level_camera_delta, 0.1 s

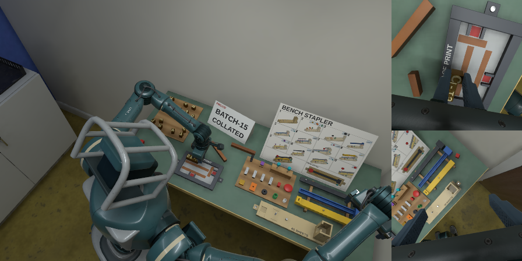R 512 819 274, 25 96 14, 48 1 -88, 110. L 34 1142 664, 1 100 0, -44 0 -90, 21. Base. Camera 1203, 1 81 59, 100 -1 0

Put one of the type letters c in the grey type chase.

R500500500 L500501500500500500479 B500500500
